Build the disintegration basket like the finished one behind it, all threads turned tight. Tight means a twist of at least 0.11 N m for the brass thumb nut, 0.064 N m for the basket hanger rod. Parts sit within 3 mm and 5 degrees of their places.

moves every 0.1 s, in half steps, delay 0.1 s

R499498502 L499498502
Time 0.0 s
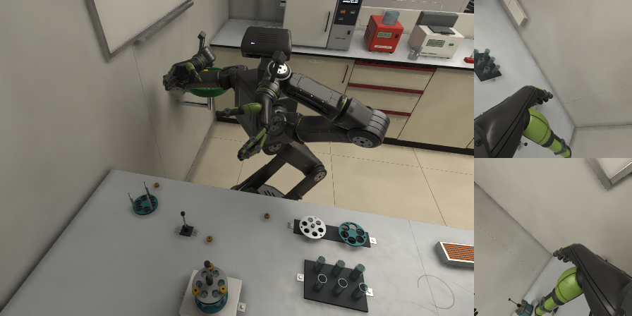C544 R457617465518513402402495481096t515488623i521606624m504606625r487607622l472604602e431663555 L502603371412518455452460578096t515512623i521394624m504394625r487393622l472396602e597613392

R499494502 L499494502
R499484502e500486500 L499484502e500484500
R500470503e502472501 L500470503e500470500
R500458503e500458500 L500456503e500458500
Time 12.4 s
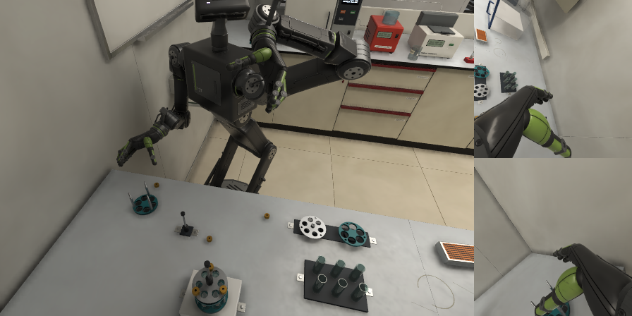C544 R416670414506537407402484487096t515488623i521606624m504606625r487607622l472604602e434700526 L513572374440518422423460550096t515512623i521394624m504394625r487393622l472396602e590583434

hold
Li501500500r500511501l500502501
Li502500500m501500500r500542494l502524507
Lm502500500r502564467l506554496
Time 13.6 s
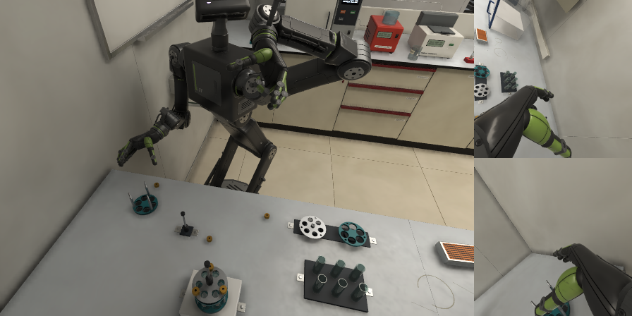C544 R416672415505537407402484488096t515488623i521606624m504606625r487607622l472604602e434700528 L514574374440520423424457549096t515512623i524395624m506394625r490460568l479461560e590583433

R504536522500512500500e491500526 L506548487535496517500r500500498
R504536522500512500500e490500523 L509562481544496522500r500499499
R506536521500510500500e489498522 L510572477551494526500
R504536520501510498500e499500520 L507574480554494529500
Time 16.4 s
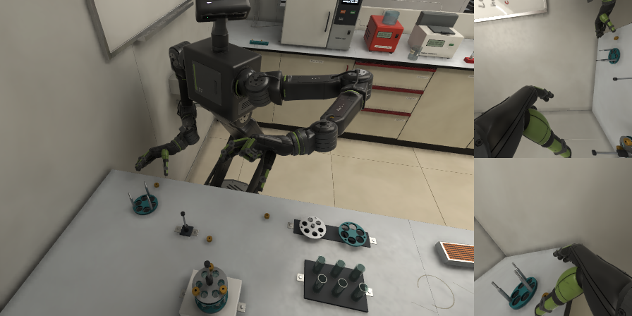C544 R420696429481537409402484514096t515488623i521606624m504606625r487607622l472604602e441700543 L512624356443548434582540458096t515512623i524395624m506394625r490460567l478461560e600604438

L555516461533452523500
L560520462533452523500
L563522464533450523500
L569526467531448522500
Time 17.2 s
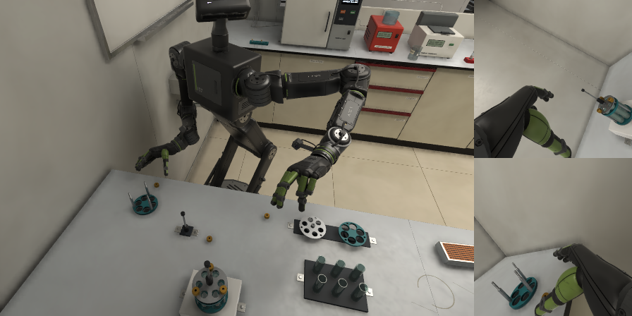C544 R420696429481537409402483514096t515488623i521606624m504606625r487607622l472604602e441700543 L544637341476570432559566547096t515512623i524395624m506394625r490460567l478461560e603606451

L590544494531446519500
L590548504531446516500
L590550512532446515500e497482516
L591552521534446513500
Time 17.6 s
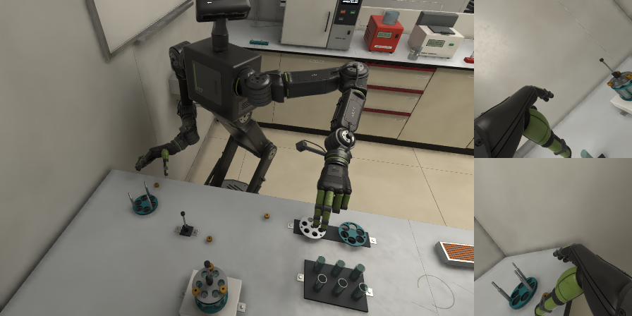C544 R420696430481537409402483514096t515488623i521606624m504606625r487607622l472604602e441700543 L564648341490582444524557579096t515512623i524395624m506394625r490460567l478461560e603605456

L591552526532446512500
L587552534534446513500
L584550541535446512500
L577548548536446510500
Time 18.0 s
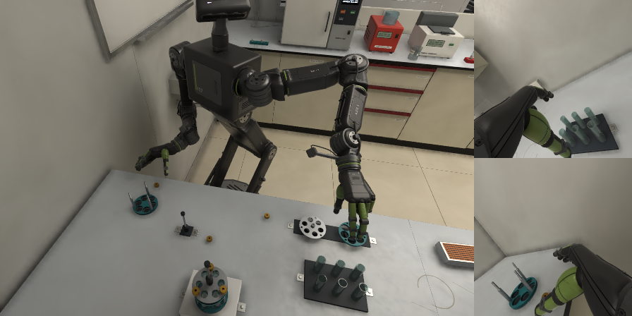C544 R420696430481537409402483514096t515488623i521606624m504606625r487607622l472604602e441700543 L585661349500594465483535592096t515512623i524395624m506394625r490460567l478461560e601598457

L572546554537448509500
L565552554535452509500e483458474
L559564551532458506500e488476465
L541572538523470504500e497504463
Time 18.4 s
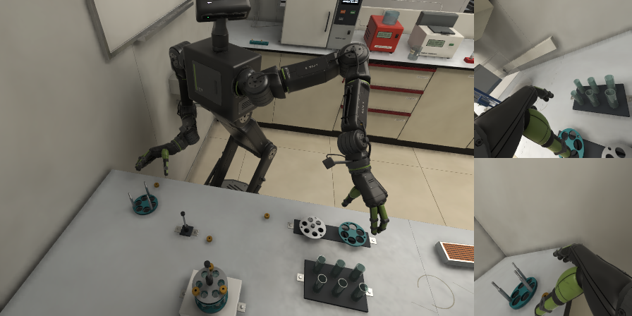C544 R420696430481537409402483514096t515488623i521606624m504606625r487607622l472604602e441700543 L602673362501600491447508584096t515512623i524395624m506394625r490460567l478461560e598590452

R498500499 L518574519511484502500e506528468
L503572505
L499566502501500498500
L497554500
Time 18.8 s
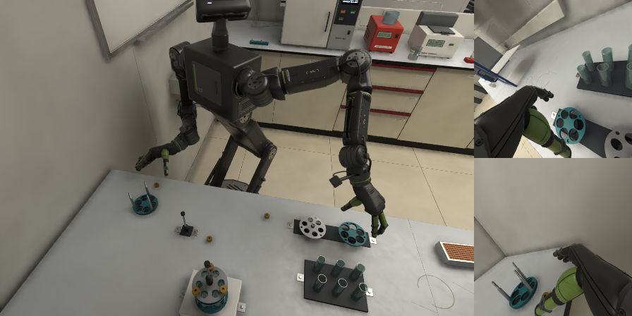C544 R420696429481537409402483514096t515488623i521606624m504606625r487607622l472604602e441701543 L606689366500600499438500578096t515512623i524395624m506394625r490460567l478461560e600597446

L496540499
L496522499
L497508500
hold
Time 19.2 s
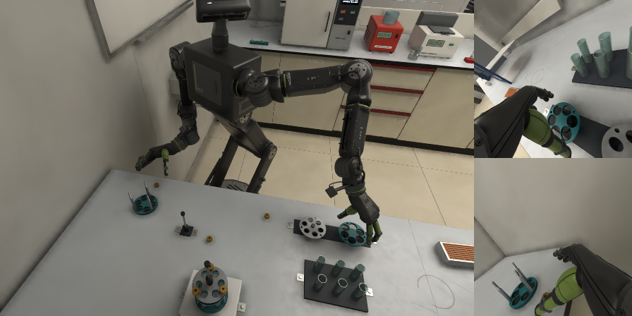C544 R420696429481537409402483514096t515488623i521606624m504606625r487607622l472604602e441701543 L606697366500600500438500578096t515512623i524395624m506394625r490460567l478461560e600601444

hold
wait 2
L496496499
R497502500 L494494500
hold
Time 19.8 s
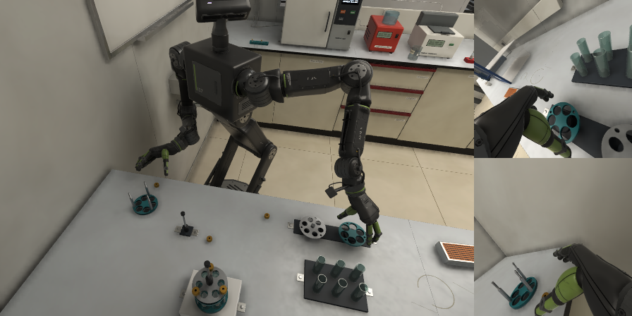C544 R420697429481537409402483514096t515488623i521606624m504606625r487607622l472604602e441701543 L606697366500600500438501578096t515512623i524395624m506394625r490460567l478461560e600601444

hold
L497500500
L500512500
L502524501502498501500
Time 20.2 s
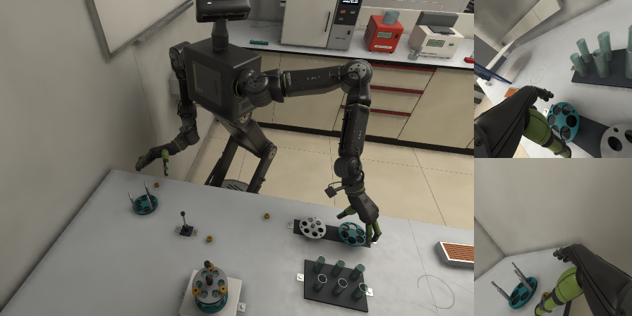C544 R420697430481537409402483514096t515488623i521606624m504606625r487607622l472604602e441701543 L606698366500600500438500578096t515512623i524395624m506394625r490460567l478461560e601602444

L499526502
L499522502
L497518500
L497514500
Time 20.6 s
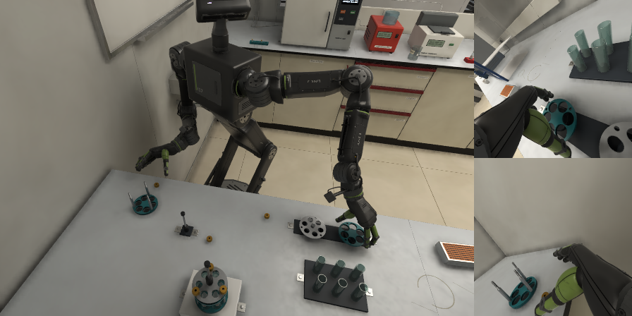C544 R420697429481537409402483514096t515488623i521606624m504606625r487607622l472604602e441701543 L606704366500600500437500578096t515512623i524395624m506394625r490460567l478461560e601605442

L497508500
hold
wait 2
Lt500495501i500508501m500505500
hold
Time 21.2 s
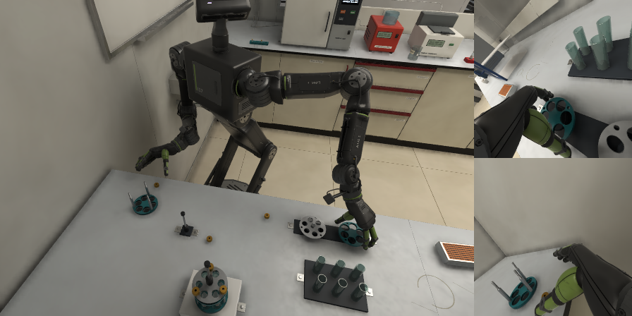C544 R420697430481537409402483514096t515488623i521606624m504606625r487607622l472604602e441701543 L606705366500600500437500578096t515511623i524397625m506395625r490460567l478461560e601606441

Li500507501m500505500
Lt500493500i500505500m500505500
Li500505500m500505500
Lt500499500i500499500m500505500
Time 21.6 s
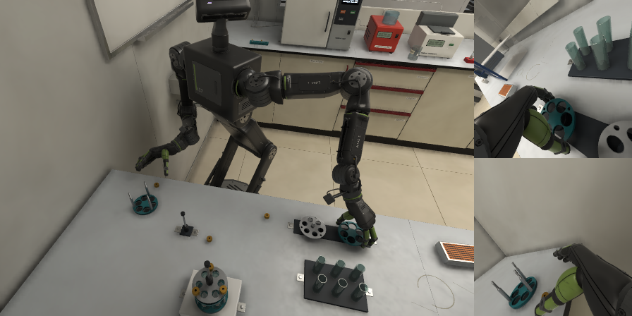C544 R420697430481537409402483514096t515488623i521606624m504606625r487607622l472604602e441701543 L606705366500600500437500578088t515506624i524403625m506402625r490460567l478461560e601606441

Lm500505500
Lt500492501i499504500m500502500r500500499l501500499
Lt500482502i499508501m500504500r500500497l501500497
Lt500476502i499511501m500507500
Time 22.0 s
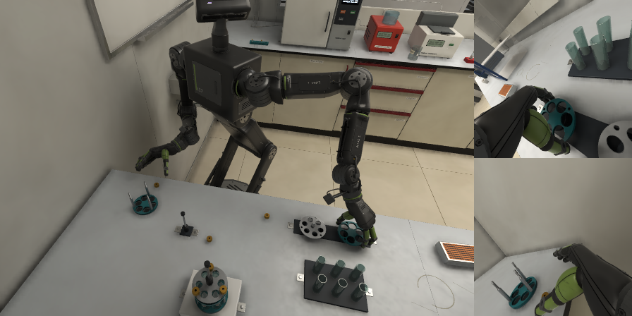C544 R420697429481537409402483514096t515488623i521606624m504606625r487607622l472604602e441701543 L606705366500600500437500578087t515504624i524403625m506402625r490460566l479461559e601606441

L497490500m500509500r500500497l501500497
L497476500i499512501m500510500r500500497l501500497
L497458500t501480501
L496444502500502500500r500500497l500500498
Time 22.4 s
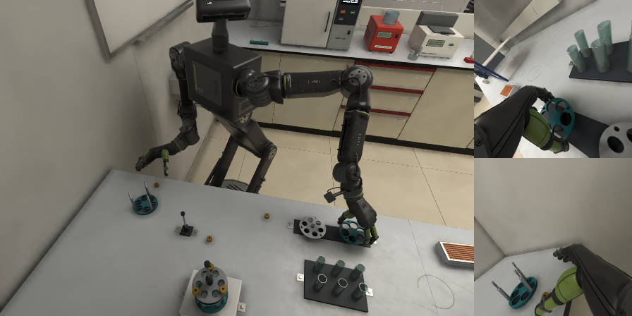C544 R420697429481537409402483514096t515488623i521606624m504606625r487607622l472604602e441701543 L606700366500600500437500578085t515503624i524403625m506402625r490460562l479461555e601603443

L472444505500510500500r500500497l500500498
L436458510500522500500
L403472514500534500500r500499497l500499498
R497500497 L385480517500542500500
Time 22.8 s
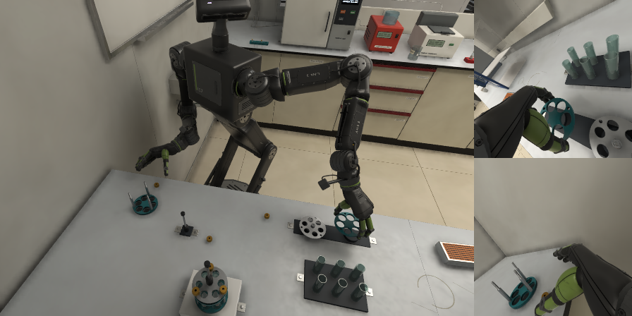C544 R420697430480537409402483514096t515488623i521606624m504606625r487607622l472604602e441701543 L594691368500600500450500587085t515503624i524403625m506403625r490460559l479461553e600596447

L376484517500544500500
L372486519500544500500r500499499l500499499
L374486520502544501500e499506486
L372486519502546501500
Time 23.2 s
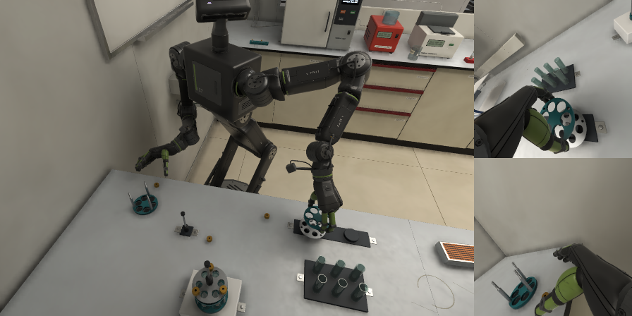C544 R420697429480537409402483514096t515488623i521606624m504606625r487607622l472604602e441700542 L567688372500600500482500598085t515503624i524403625m506403625r490459557l478459552e599596447

L372486519500546500500r499499499l500499499
L375486519500544500500
L372486519500546503500
L372486519502546501500
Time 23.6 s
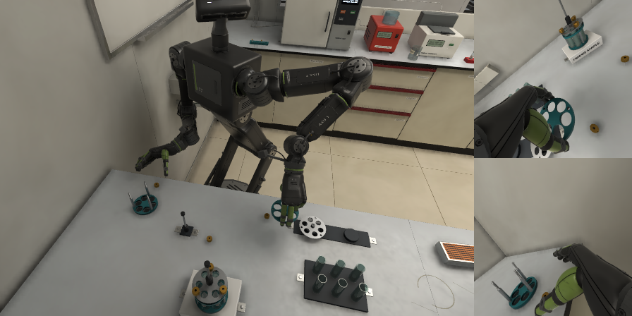C544 R420697429481537409402483514096t515488623i521606624m504606625r487607622l472604602e441700542 L539685376500600500517500599085t515503624i524403625m506403625r490458556l478458551e598598438

L375484519500544500500
L375486519500544500500
L374486520499544502500
L374484520500544503500
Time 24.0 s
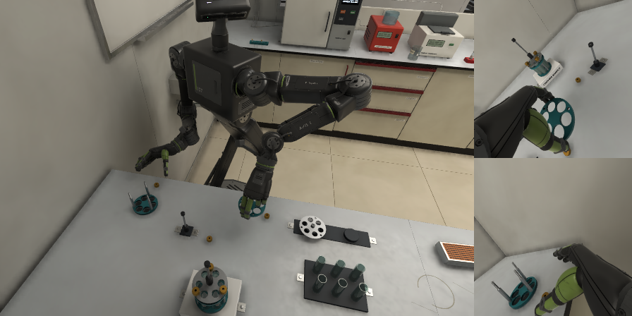C544 R420697429481537409402483514096t515488623i521606624m504606625r487607622l472604602e441700542 L512683381500600500549500587085t515503624i524403625m506403625r490458556l478458551e593606421

L375484519500544500500
L375486519500544500500
L374484520500546500500
L374484520500546500500
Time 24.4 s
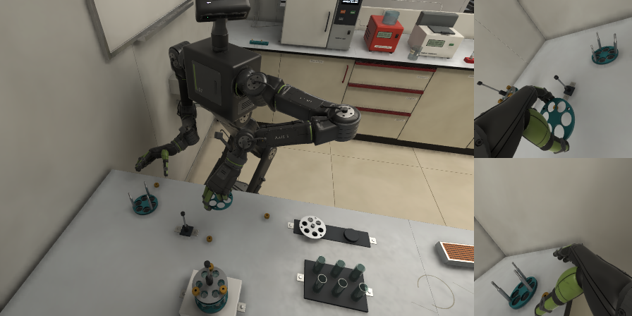C544 R420697429481537409402483514096t515488623i521606624m504606625r487607622l472604602e441700542 L485680385501600500576499565085t515503624i524403625m506403625r490458556l478458551e579623401

L375484522500544500500e397566429
L373484522500544503500e391556440
L373484522499546502500e383546449
L375486522500546500500
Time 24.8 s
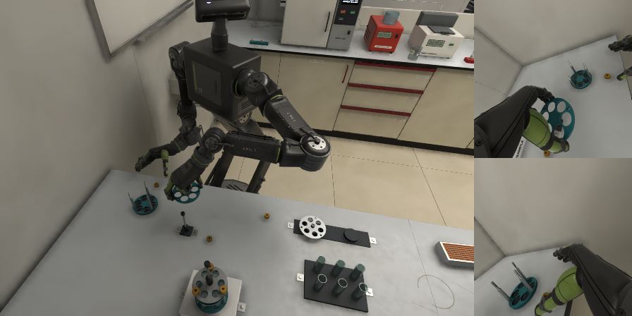C544 R420697429481537409402484514096t515488623i521606624m504606625r487607622l472604602e441700542 L457677389501600501593499536085t515503624i524403625m506403625r490458556l478458551e555637388

R500498503 L375484522500544500500
L377484523499544502500
L384484524499542502500
L395486520500538503500
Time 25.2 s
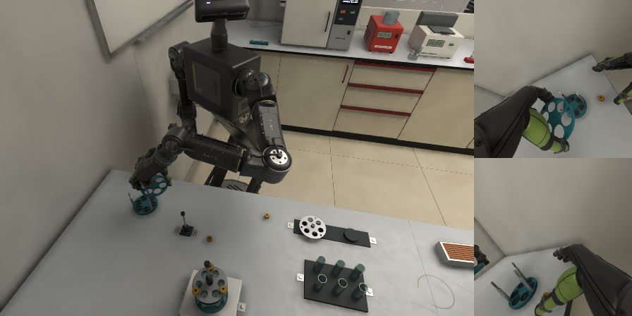C544 R420697429481537409402484514096t515488623i521606624m504606625r487607622l472604602e441700542 L431674393502600501600498503085t515503624i524403625m506403625r490458556l478458551e527641383

L417502516500530503500
L452528509499518502500
L480542504499508502500
L495538503
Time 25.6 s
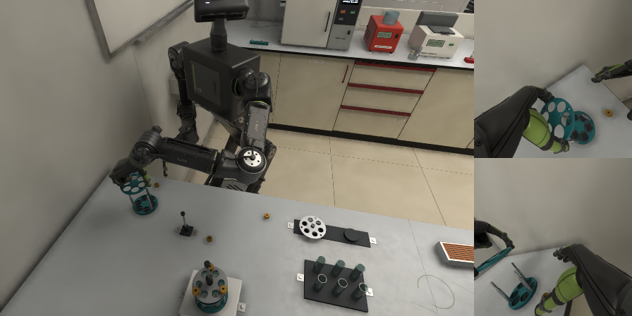C544 R420697429481537409402484514096t515488623i521606624m504606625r487607622l472604602e441700542 L418679395501600501599499487085t515503624i524403625m506403625r490458556l478458551e515644384

L500524503
hold
hold
L500498503
